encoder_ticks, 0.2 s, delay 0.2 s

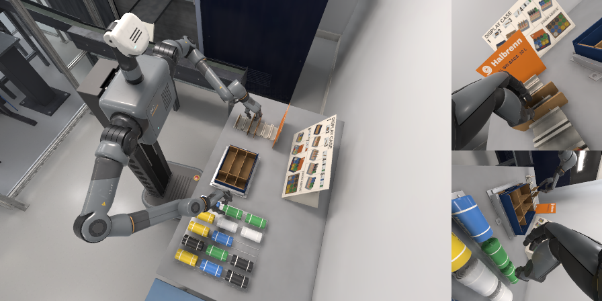R joints 3 83 -52 120 -4 -4 5, 469 -240 137, 65 -8 -76, 12 99 -1, 50, tips 17 14 124, 27 80 125, 6 80 125, -13 41 67. L joints -11 62 -27 114 17 -36 44, 484 326 91, 8 0 -100, -99 12 -8, 16, tips 16 -31 123, 25 -63 124, 6 -63 124, -13 -40 67. Torso joints 805. Base. Camera 535 -560 1275, -11 47 -88, 97 26 2
2086,2989,1461,3416,2008,1997,2103,50,17,14,124,27,80,125,6,80,125,-13,41,67,1925,2752,1737,3350,2241,1633,2554,16,16,-31,123,25,-63,124,6,-63,124,-13,-40,67,805,0,0,2048

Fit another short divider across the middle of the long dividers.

2085,2989,1461,3416,2007,1997,2103,50,17,13,124,27,80,125,6,80,125,-13,41,67,1925,2747,1735,3344,2236,1637,2552,16,16,-31,123,25,-63,124,6,-63,124,-13,-40,67,805,0,0,2048
